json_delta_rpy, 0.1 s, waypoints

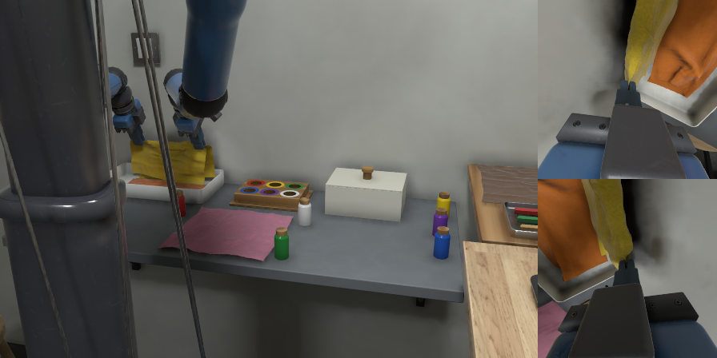R 681 -16 929, 49 -8 -87, 85 -15 50, 2. L 714 175 929, 50 -8 -86, -85 15 -50, 2. Base. Camera -855 -387 1360, 94 11 -33, 11 -99 -1

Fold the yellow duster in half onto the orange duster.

{"right": {"position": {"x": -1.4, "y": 0.1, "z": -4.2}, "rotation": {"roll": 0.0, "pitch": -0.1, "yaw": 0.0}, "grip": 0.00}, "left": {"position": {"x": -1.2, "y": 0.0, "z": -4.5}, "rotation": {"roll": 0.6, "pitch": 2.0, "yaw": 0.0}, "grip": 0.05}, "base": {"forward": 0.1, "left": 0.1, "turn_left": 0.0}}
